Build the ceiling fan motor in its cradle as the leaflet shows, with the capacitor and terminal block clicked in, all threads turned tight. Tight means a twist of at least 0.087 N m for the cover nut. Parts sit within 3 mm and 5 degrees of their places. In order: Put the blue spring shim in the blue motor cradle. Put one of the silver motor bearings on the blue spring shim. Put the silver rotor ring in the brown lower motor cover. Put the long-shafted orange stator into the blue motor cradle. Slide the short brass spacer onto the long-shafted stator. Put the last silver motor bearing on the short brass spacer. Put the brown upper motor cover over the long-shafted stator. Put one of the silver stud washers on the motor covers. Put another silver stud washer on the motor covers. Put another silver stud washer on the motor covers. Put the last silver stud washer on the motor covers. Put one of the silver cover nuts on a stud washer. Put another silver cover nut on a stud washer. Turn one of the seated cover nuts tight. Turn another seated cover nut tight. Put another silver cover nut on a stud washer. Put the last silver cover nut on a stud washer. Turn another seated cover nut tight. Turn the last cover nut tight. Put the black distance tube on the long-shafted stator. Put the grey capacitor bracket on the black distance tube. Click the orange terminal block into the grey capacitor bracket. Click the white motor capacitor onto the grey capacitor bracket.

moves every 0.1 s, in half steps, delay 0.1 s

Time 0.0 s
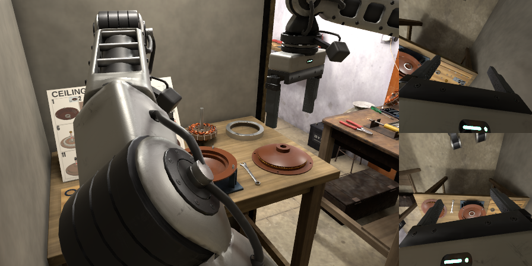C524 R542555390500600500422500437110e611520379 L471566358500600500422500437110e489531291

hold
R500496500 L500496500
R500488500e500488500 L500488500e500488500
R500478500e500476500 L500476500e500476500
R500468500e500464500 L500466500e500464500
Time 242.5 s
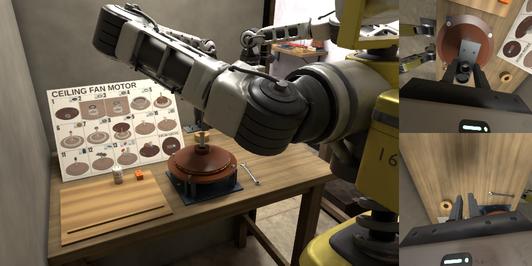C524 R540587513500600500556500417014e600520475 L498587451500600500460500591037e462514390

L502532501
L500530500e502506507
L500536500
L500544500
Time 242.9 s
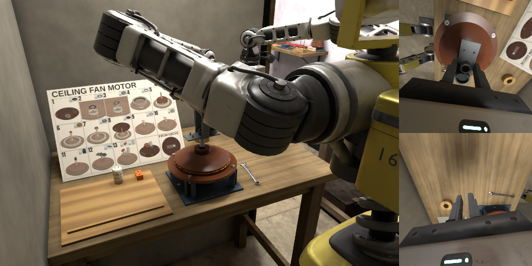C524 R540587513500600500556500417014e600520475 L498594451501600500460500591037e462516392

L500542500
L500528500
L500514500
hold
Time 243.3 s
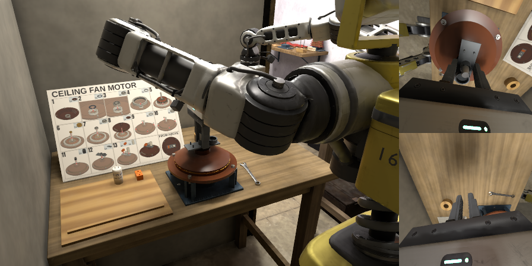C524 R540587513500600500556500417014e600520475 L498601451501600500459500591037e462520394

hold
L500502500500500500510
L500502500500500500509
L500500500
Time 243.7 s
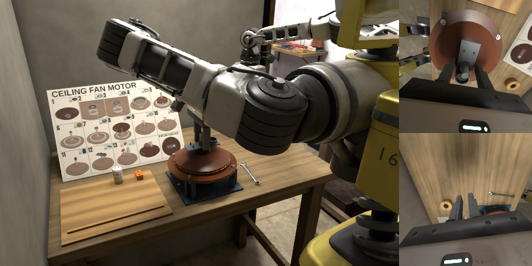C524 R540587513500600500556500417014e600520475 L498602451500600500459500591047e462520394

hold
hold
hold
L500474500
L492450498
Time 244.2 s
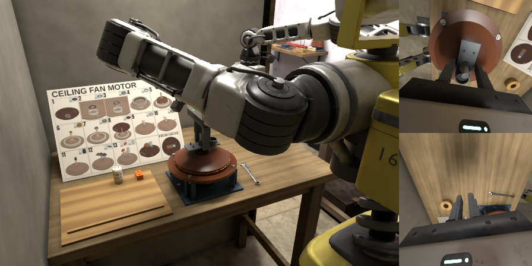C524 R540588513500600500556500417014e600520475 L498600451501600500459500591046e462519393

L462460486
L431488474
L410516474
L405536481
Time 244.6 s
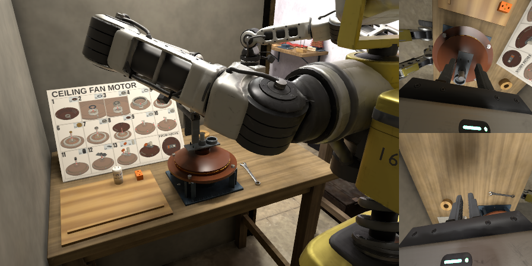C524 R540587513500600500556500417014e600520475 L488595447501600500459500591046e459518387

L406552491
L410562501
L413566508499498502500
L415566515
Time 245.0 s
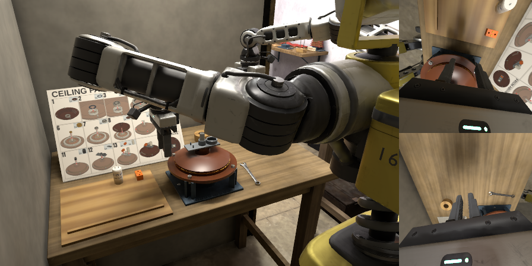C524 R540587513500600500556500417014e600520475 L468606446501600500459500591046e454525380

L419564525
L423560530
L440548529
L459532525502498501500
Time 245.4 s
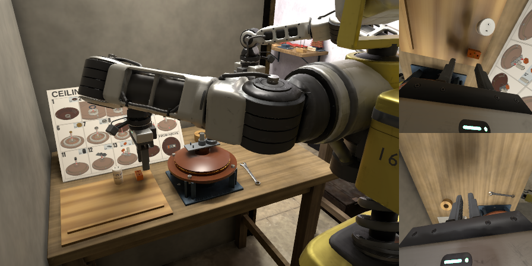C524 R540587513500600500556500417014e600520475 L451620451500600499459501591046e455535385

L479516514
hold
L501500503
hold
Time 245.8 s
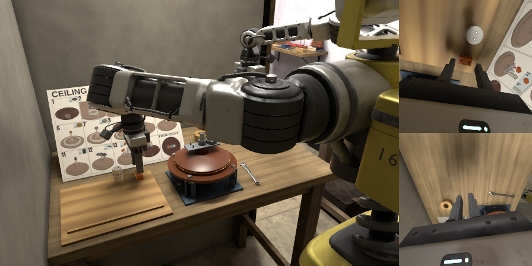C524 R540587513500600500556500417014e600520475 L447623453500600500458500591046e456539388

hold
hold
L500518500500502500500
L503538499
L503542499
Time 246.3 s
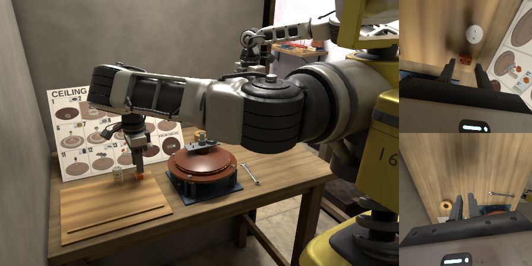C524 R540587513500600500556500417014e600520475 L447624454500600500458500591046e457540388

L500530500
L500516500
hold
hold
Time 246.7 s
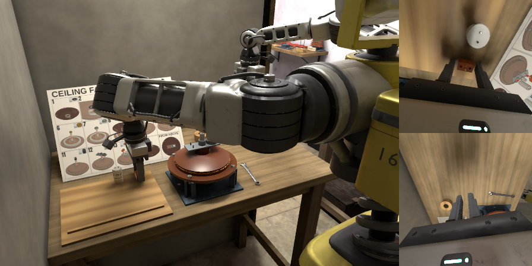C524 R540587513500600500556500417014e600520475 L447631453500600500459500591046e458544390

L500500500500500500480
hold
hold
hold
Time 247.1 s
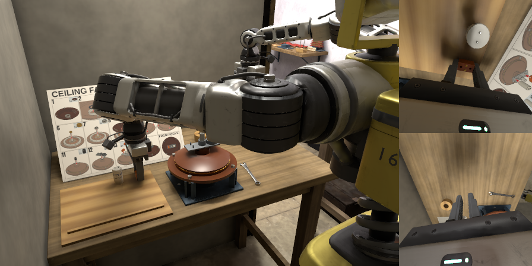C524 R540587513500600500556500417014e600520475 L447631454500600500459500591033e458544390

hold
L500500500500500500490
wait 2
L504474499e497474497
L515446498e492458487
L539428496e490448480
L564428489
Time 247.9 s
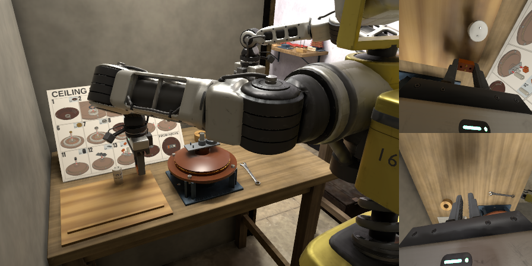C524 R540587513500600500556500417014e600520475 L450624453500600501459499591033e457539389

L579428487498502499500
L581426488
L581428488
L583430488
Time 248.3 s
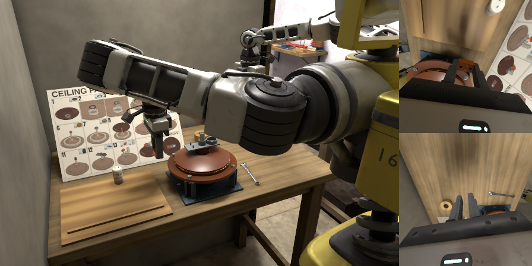C524 R540587513500600500556500417014e600520475 L466608451500600500459500591033e455528385

L588438488
L590450488
L574468490
L555482492
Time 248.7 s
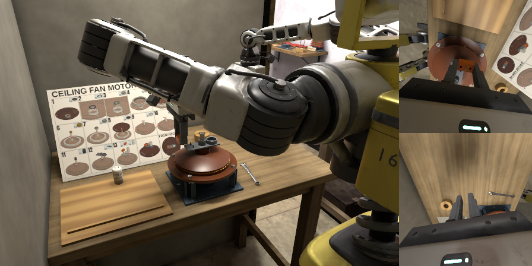C524 R540587513500600500556500417014e600520475 L485596448500600500460500591033e457519385

L531494495
hold
hold
hold
hold
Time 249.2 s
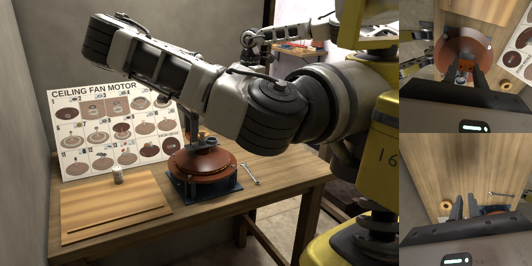C524 R540587513500600500556500417014e600520475 L490594447500600500460500591033e459517386

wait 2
L502502501
L504502501500498500500
L504506501
L502508501500498500500
L500512500
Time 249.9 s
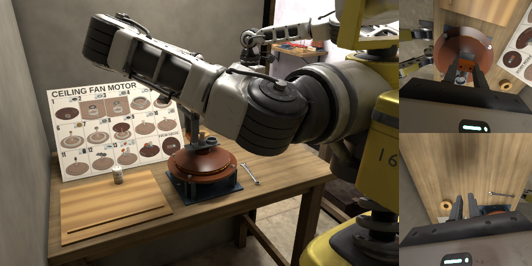C524 R540587513500600500556500417014e600520475 L491595447500600500459500591033e459518387

L500512500
L500512500
L500512500
L500512500
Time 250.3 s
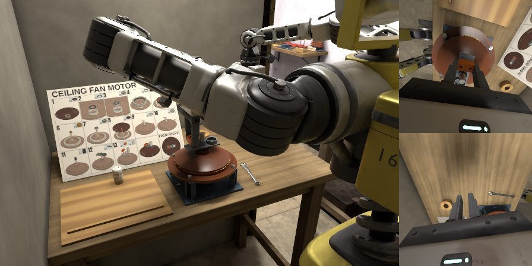C524 R540587513500600500556500417014e600520475 L491597447500600500458500591033e459519387

L500510500
L500506500
hold
hold
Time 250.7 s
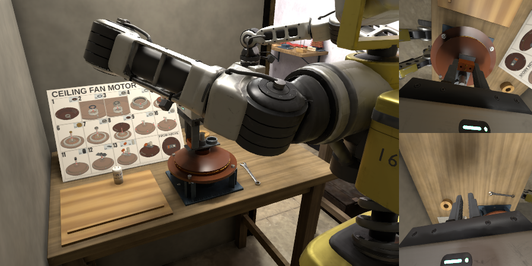C524 R540587513500600500556500417014e600520475 L491599447500600500458500591033e459520388

L498504499504500495500
L497508501506500489500
L498514499506500489500
L498518499
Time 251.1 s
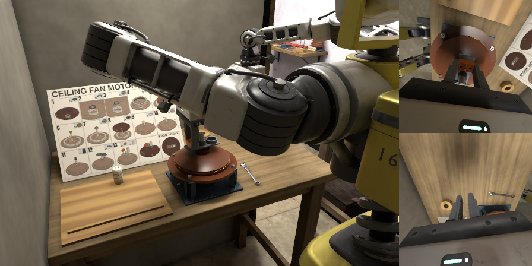C524 R540587513500600500556500417014e600520475 L491600448504600502458500591033e457521386

L501524498
L501528498498500499500
L501528498
hold
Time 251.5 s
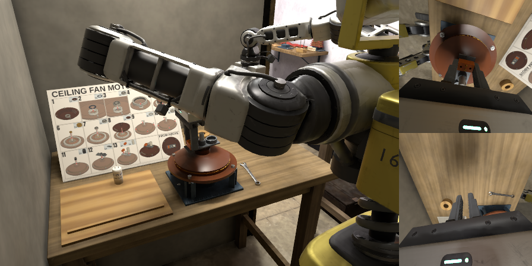C524 R540587512500600500556500417014e600520475 L491601448507600504458499591033e456522385

hold
L501518498496500505500
L501510498493500508500
L501504498493500510500e513486519
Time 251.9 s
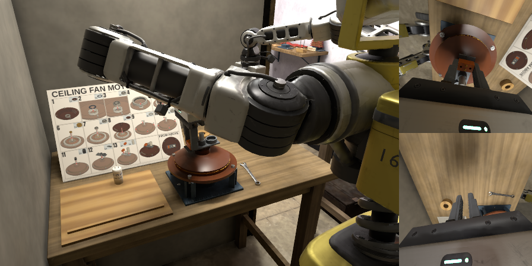C524 R540587512500600500556500417014e600520475 L491600448506600504458499591033e457522385

L499498497494498511500
L498498499
hold
hold
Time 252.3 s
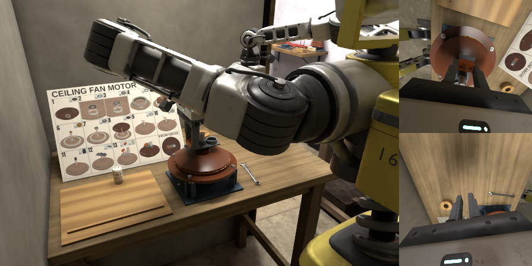C524 R540587513500600500556500417014e600520475 L491600448500600500458500591033e459520388

L500500500500500500510
hold
hold
hold
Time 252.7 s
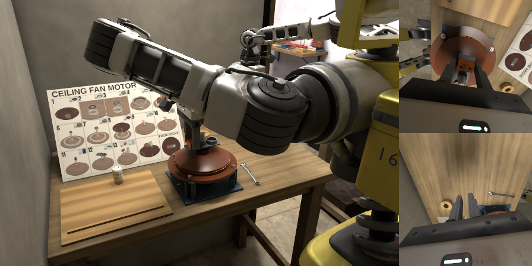C524 R540587513500600500556500417014e600520475 L491600448500600500458500591043e459520388

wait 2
L500472500
L494448500500502500500
L462456501500506500500
L427484498500508500500
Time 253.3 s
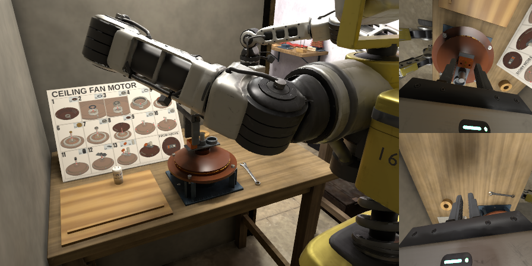C524 R540587513500600500556500417014e600520475 L489593448500600500459500591043e458517385

L406514500500510500500
L399536500500514500500
L399546500500514500500
L400548498500512500500
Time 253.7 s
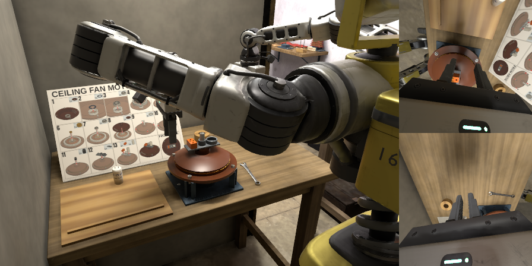C524 R540587513500600500556500417014e600520475 L472596448500600500466500594043e455521380

L400548498499512502500
L399546500499514502500e497528503
L399546500502514501500
L405544502502512501500
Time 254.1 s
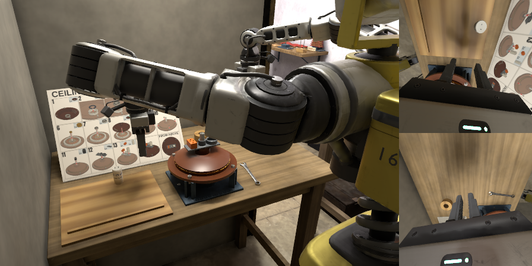C524 R540587513500600500556500417014e600520475 L450606447501600499475501597043e453528379

L423536499499510502500
L446524500499508502500
L472512502
hold
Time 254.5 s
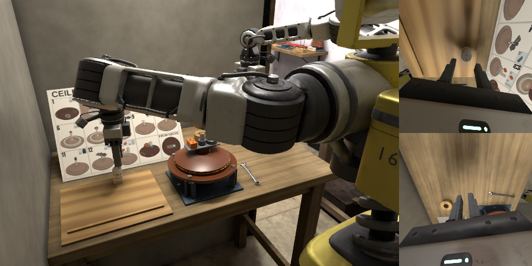C524 R540587513500600500556500417014e600520475 L434614447500600500482500598043e453535382

L500500500
hold
hold
hold
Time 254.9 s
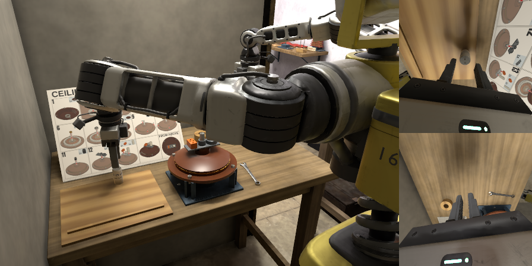C524 R540587513500600500556500417014e600520475 L432614447500600500483500598043e453536382

L499522497
L499542497
L499546497
L500534500
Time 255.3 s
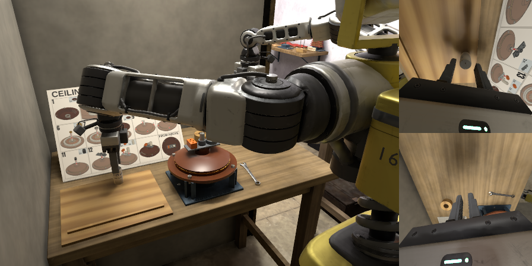C524 R540587513500600500556500417014e600520475 L432621447500600500482500598043e454539383

L502518501
L502506501
hold
L500500500500502500475
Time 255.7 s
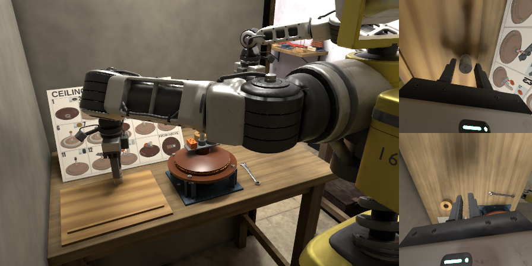C524 R540587513500600500556500417014e600520475 L432623447500600500482500598043e454540384

hold
hold
hold
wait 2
L504474499
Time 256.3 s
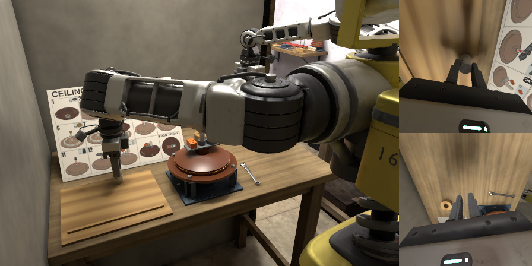C524 R540587513500600500556500417014e600520475 L432623447500600500483500599026e454540384

L515446500
L542430505
L569430507
L586430508500502500500
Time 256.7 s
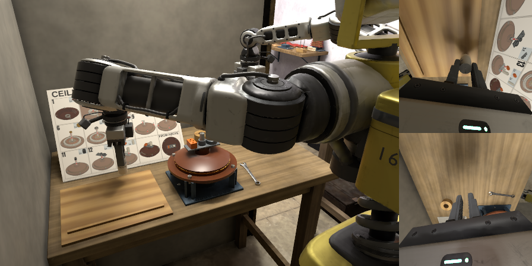C524 R540587513500600500556500417014e600520475 L441610448500600500483500599026e453532380

L592434508501502498500e504452495
L593436510501502498500
L593436510
L593436510498504499500
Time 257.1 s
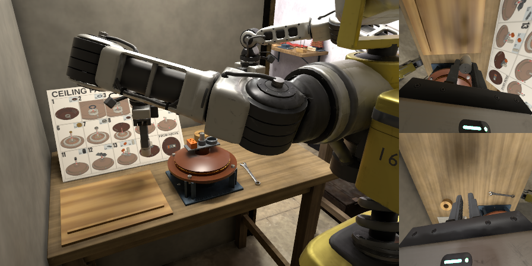C524 R540587513500600500556500417014e600520475 L458598449500600501485499599026e453525379

L594436509
L596438509
L598444510501502498500
L601456511
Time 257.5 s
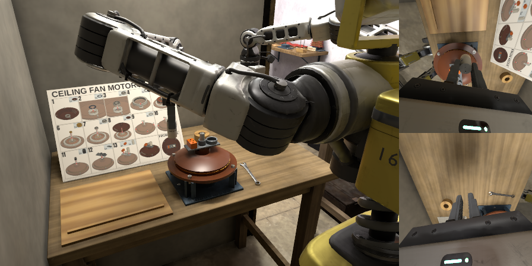C524 R540587513500600500556500417014e600520475 L479584451500600500486500599026e457517383

L605468512500502500500e535468541
L601488511500504500500e537476543
L587508509e533490542
L553530504
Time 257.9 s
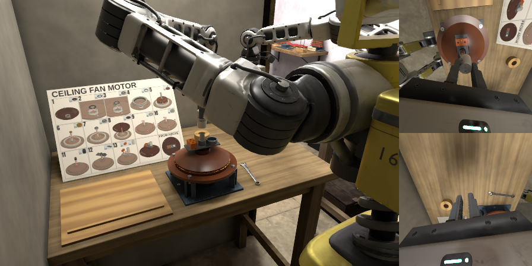C524 R540587513500600500556500417014e600520475 L500579453500600500489500599026e464510391

L522540503
L504530501
hold
hold
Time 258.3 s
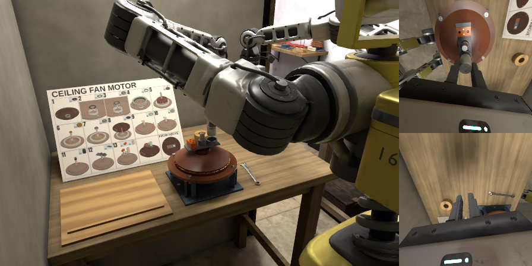C524 R540587513500600500556500417014e600520475 L505585454500600500489500599026e467512395

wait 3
L500500500
hold
hold
L502512501
L504524501
L502524501
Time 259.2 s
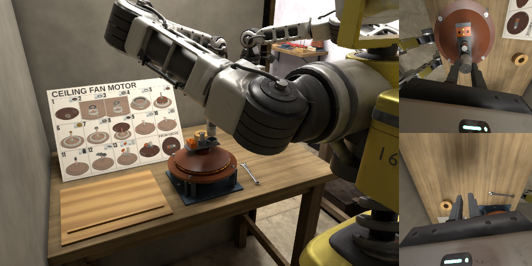C524 R540587513500600500556500417014e600520475 L505586454500600500489500599026e467513396

L500518500
L500510500
hold
hold
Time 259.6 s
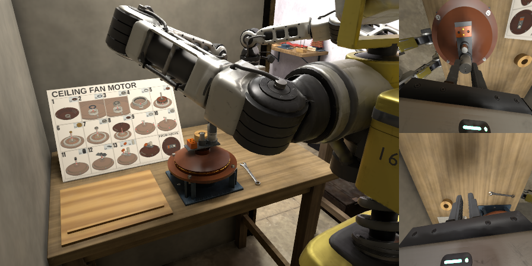C524 R540587513500600500556500417014e600520475 L506590454500600500489500599026e467515397

L502506501497500503500
L502512501496500507500
L502516501498500508500
L502518501498500506500
